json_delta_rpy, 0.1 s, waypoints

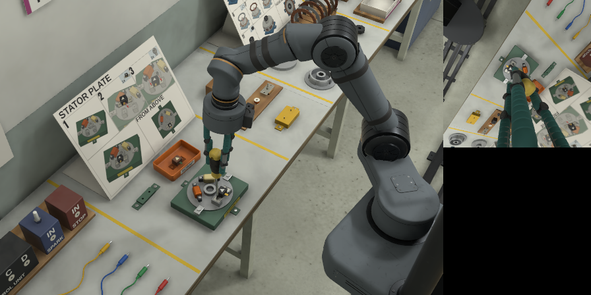R 499 129 207, 1 8 -100, 2 100 8, 38. Base. Camera -126 826 1274, 45 -51 -73, -74 -67 1

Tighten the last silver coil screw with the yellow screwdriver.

{"arm": {"position": {"x": 0.3, "y": -0.3, "z": -1.8}, "rotation": {"roll": 0.0, "pitch": 0.0, "yaw": -17.4}, "grip": 0.17}, "base": {"forward": 0.1, "left": -0.6, "turn_left": 0.0}}
